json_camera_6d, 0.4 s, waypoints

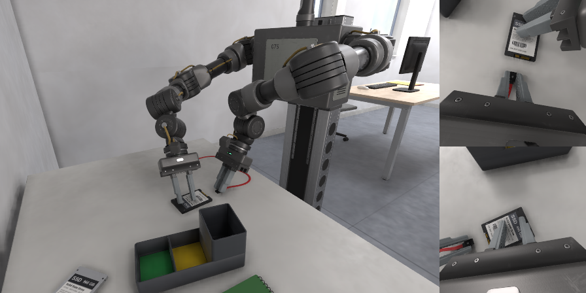R -94 145 680, 24 96 -15, -91 16 -39, 28. L 2 124 742, -42 91 3, -60 -30 74, 14. Camera 1149, 0 -92 -39
{"right": {"position": [-0.094, 0.145, 0.680], "rotation": [0.345, -0.231, -0.910, -0.908, 0.163, -0.386], "gripper": 0.028}, "left": {"position": [0.002, 0.124, 0.742], "rotation": [-0.677, -0.292, -0.675, -0.604, -0.304, 0.737], "gripper": 0.014}}

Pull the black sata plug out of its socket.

{"right": {"position": [-0.096, 0.160, 0.688], "rotation": [0.347, -0.207, -0.915, -0.909, 0.166, -0.382], "gripper": 0.028}, "left": {"position": [0.000, 0.127, 0.741], "rotation": [-0.677, -0.291, -0.675, -0.604, -0.304, 0.737], "gripper": 0.050}}
